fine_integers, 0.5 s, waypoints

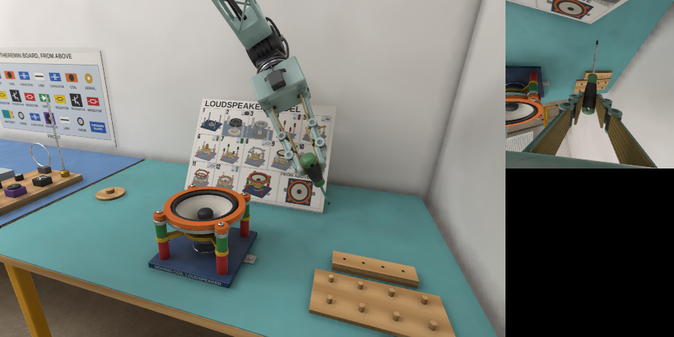R 656 -518 186, -59 -46 -67, 18 -88 45, 32. Camera 96 -565 375, 89 27 -36, 30 -95 2
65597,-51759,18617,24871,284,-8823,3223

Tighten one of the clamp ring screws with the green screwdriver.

59918,-47048,18528,21300,7400,-14268,2140
